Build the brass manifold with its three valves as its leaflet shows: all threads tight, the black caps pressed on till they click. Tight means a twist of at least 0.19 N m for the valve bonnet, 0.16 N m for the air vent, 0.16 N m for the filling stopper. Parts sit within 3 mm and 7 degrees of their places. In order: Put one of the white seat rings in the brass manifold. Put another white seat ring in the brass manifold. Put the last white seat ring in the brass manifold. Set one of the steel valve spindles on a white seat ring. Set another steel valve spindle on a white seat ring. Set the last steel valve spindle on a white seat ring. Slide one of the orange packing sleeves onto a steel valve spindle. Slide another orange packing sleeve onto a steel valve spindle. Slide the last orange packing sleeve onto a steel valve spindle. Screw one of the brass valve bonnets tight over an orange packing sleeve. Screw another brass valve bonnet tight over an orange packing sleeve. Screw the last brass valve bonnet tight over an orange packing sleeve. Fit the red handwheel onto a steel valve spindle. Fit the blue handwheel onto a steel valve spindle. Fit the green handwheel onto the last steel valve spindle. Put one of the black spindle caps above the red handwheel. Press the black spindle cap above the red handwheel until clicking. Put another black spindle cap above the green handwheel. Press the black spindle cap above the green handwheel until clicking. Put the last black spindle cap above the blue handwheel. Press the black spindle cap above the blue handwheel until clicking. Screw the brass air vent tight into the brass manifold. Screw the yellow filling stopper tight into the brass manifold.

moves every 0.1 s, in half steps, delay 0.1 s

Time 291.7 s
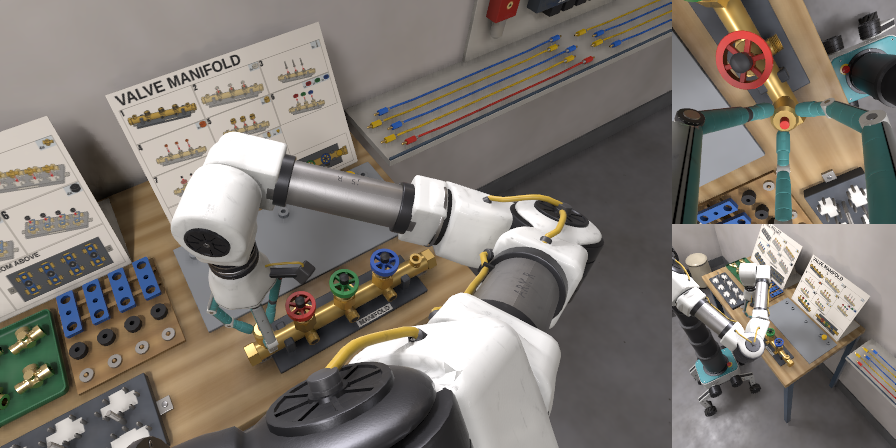C554 R467669321500600500442500419025t500482699i517510699m483509699e554612317

R497496494500620500500t500508498i490494497m511494497
R498496496500580500500t500500501i500500501m500500501
R498496496500542500500t500499500i501501500m499501500
Rt500499500i501501500m499501500
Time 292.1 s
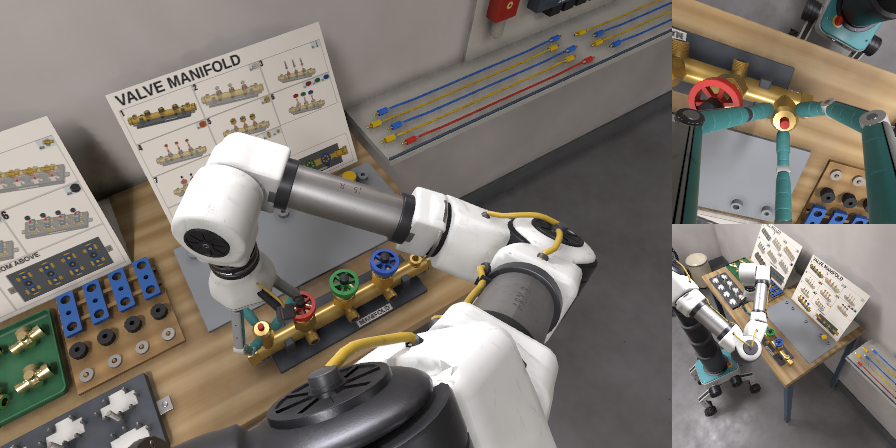C554 R467669321499600500404499473027t500481699i517510699m482509700e553617314

Rt500499499i502501499m499501499
Rt500498500i502501500m498501500
Rt500497500i502502500m497501500
Ri501501500m498501500
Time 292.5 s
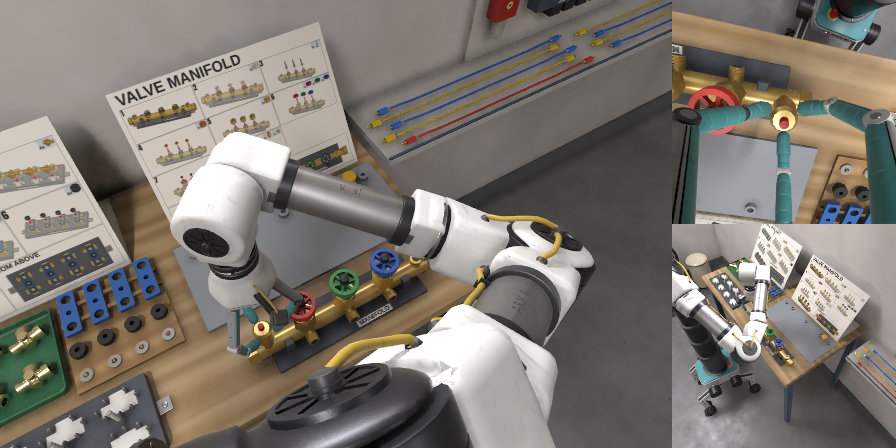C554 R467669321499600500402499481033t500478699i520512699m479511700e553617314

R498498498502498498500t500498500i501501500
R498494496502488498500t500498500i501500500m500501500
R498490496500472500500i501500500
R498488496500436500500i501500500
R500492498500400500500
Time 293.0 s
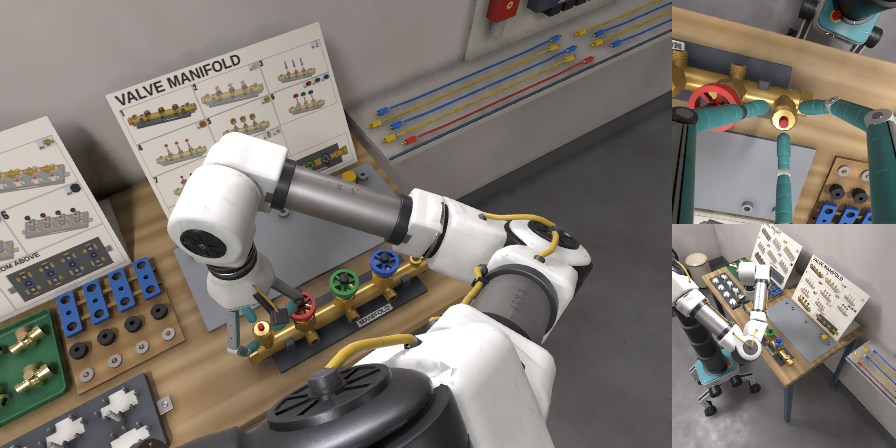C554 R466668321500600500403500475037t500475699i521513699m478512700e552617315

R500496498500372500500
R500498498500358500500
R500498498500354500500
R500498496500354500500
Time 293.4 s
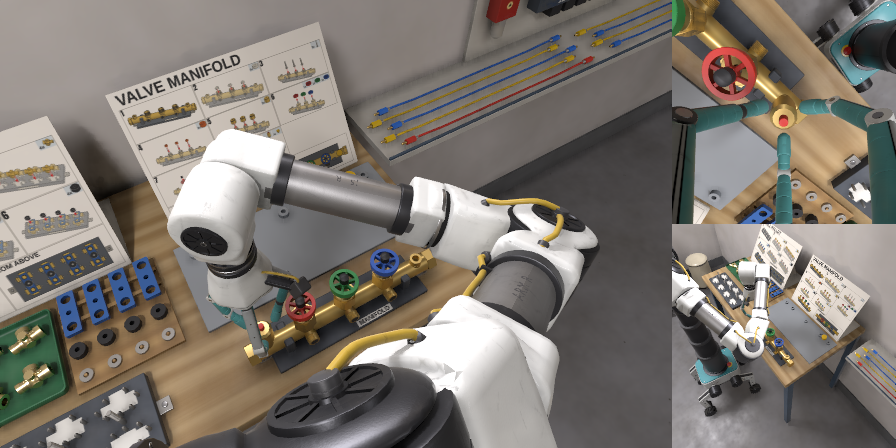C554 R467668321500600500435500424037t500475699i521513699m479512700e553612317

R498498498500354500500
R498498496500352500500
R498498498500352500500
R500498498500352500500
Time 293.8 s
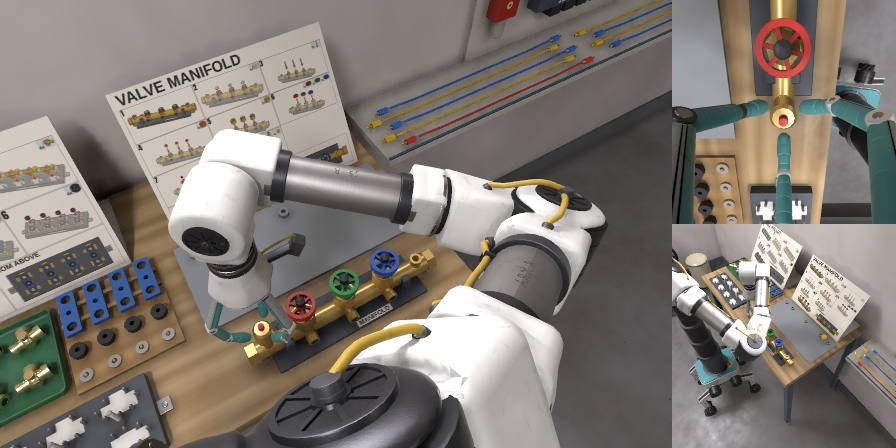C554 R466668321500600500510500400037t500475699i521513699m479512700e554607320

R500496498500352500500
R500498496500352500500
R498496496500352500500
R498498496500352500500
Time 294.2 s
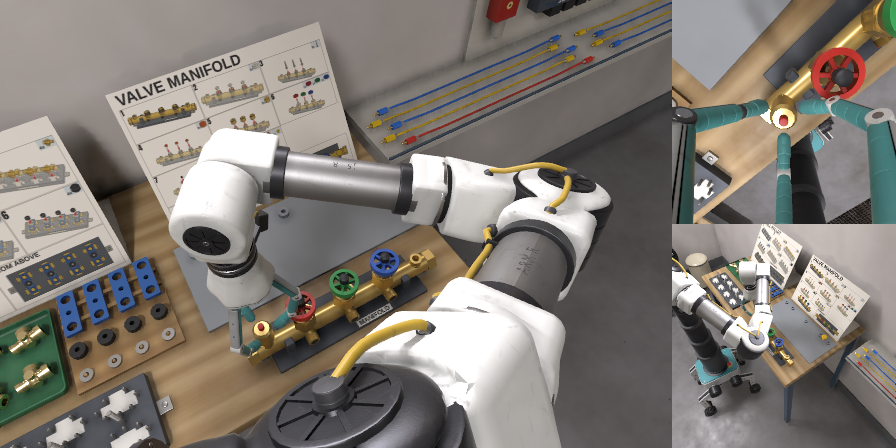C554 R467668321500600500579500439037t500475699i521513699m479512700e554603322

R500498496500352500500
R500498498500352500500
R500498498500352500500
R498498498500354500500
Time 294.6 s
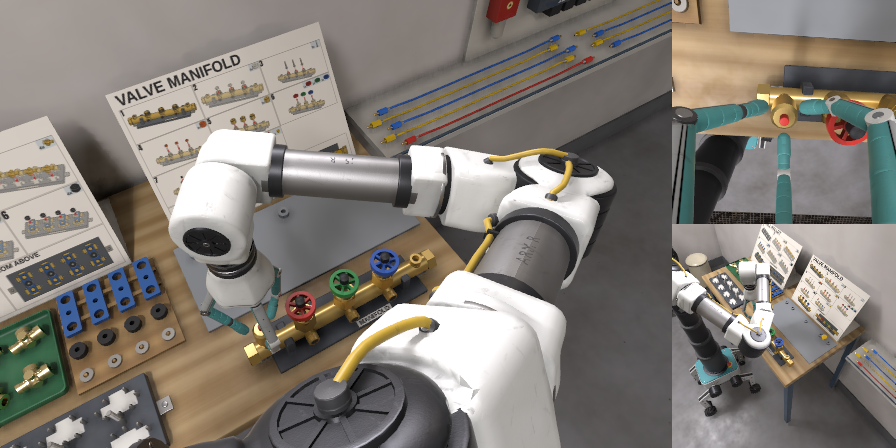C554 R467668321500600500599500516037t500475699i521513699m479512700e555599324

R498498498500354500500
R498498496500352500500
R500498496500352500500
R500498496500356500500t500503500i498499500m503498500
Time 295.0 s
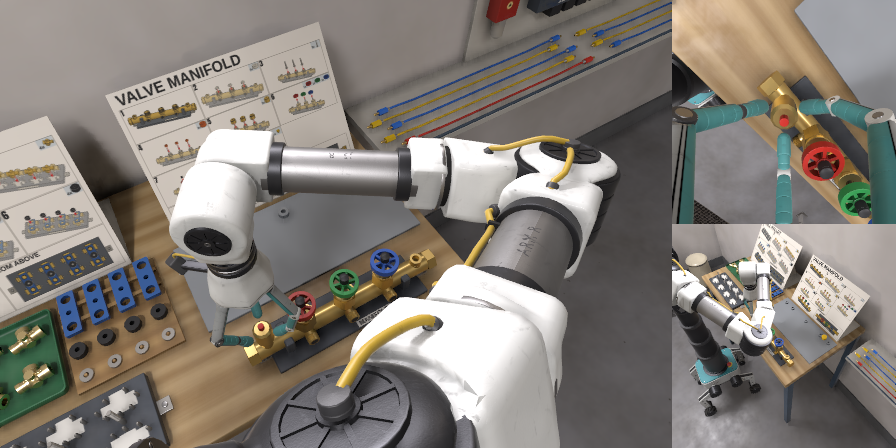C554 R467668321500600500557500582037t500475699i521513699m479512700e555596326

R498502498500380500500t500505500i497498500m505497500
R498508498500410500500t500505500i497498500m505497500e506480503
R498508498500446500500t500505500i497498500m505497500e506486501
R498504496500472500500t500501500i497498500m501500499
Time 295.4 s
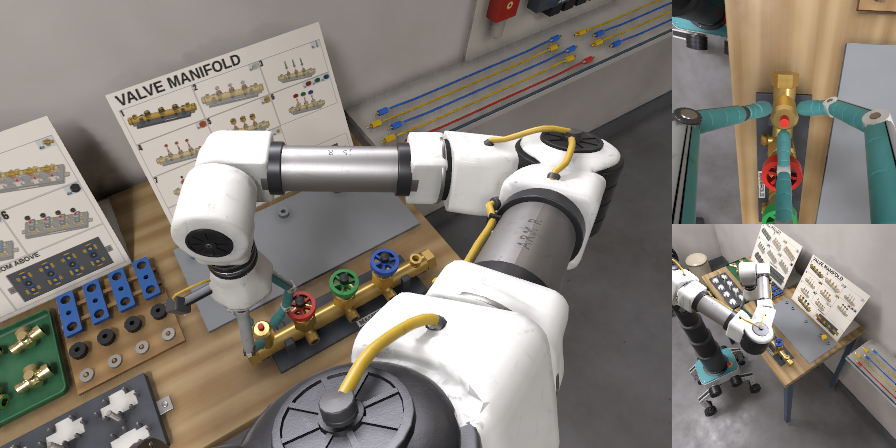C554 R467668321500600500491500600030t500479699i519511699m482510700e555593327

Ri497498500
Rt500504499i497498499m507497498
R500500498t500510497i490494497m515492496
Rt500513496i487491495m518490494
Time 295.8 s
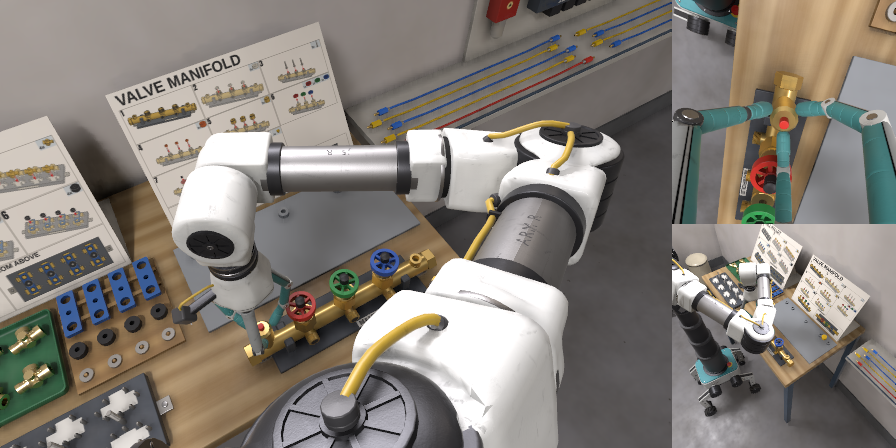C554 R466669321500600500478500598027t500480700i517511699m482509700e555593327

Ri486491495
R498498496500524500500
R498498496500566500500
R498498496500604500500i486492495m516491495
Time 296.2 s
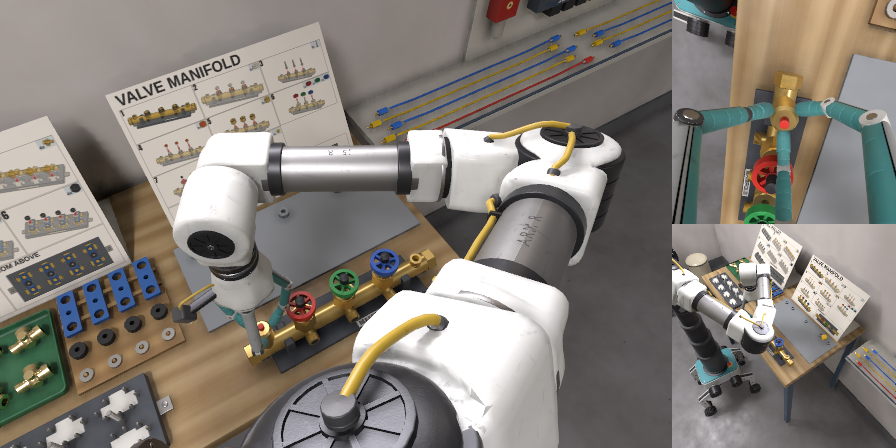C554 R467669321500600500484500599026t500481699i517510699m483509699e555593327

R498498496500628500500
R498498498500638500500
R498498498500642500500
R498498498500642500500
